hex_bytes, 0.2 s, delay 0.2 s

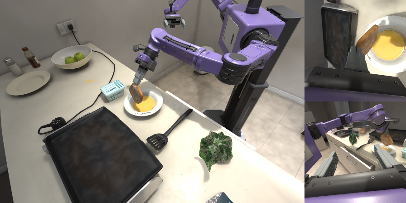R 117 354 983, 8 7 -99, -99 -6 -8, 94. L -103 444 582, -52 71 -48, 52 71 48, 2. Camera 622, -5 71 70, 100 7 0

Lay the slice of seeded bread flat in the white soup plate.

8008008008008008000007E78B9891800800800F0C
